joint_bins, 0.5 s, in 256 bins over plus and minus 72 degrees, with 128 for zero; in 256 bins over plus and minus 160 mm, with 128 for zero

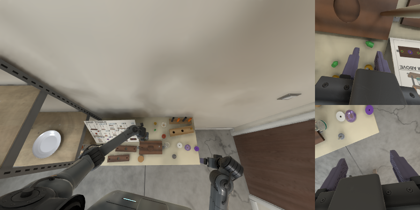R joints -34 -1 8 133 26 -100 -32, 222 -323 359, 0 0 -100, 0 -100 0, 94. L joints 11 18 -48 60 -39 -50 -94, 314 156 85, -7 -1 -100, -15 99 0, 35. Torso joints 758. Base. Head 11 66. Camera 218 11 1108, 40 8 -91, 19 -98 0

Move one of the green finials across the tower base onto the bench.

128 128 128 128 128 128 128 255 131 130 113 122 142 138 112 94 128 128 128 128 128 128
